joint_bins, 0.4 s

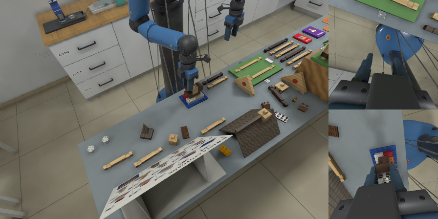R joints -4 -27 126 0 -99 105, 265 -202 119, 0 0 -100, -98 18 0, 30. L joints -2 -46 139 0 -94 2, 165 213 151, 0 0 -100, 0 -100 0, 50. Torso joints 747. Base. Camera 713 -609 750, -52 30 -80, 61 79 -11

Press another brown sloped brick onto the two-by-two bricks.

126 127 119 128 138 130 0 128 128 128 128 128 128 135 128 128 128 128
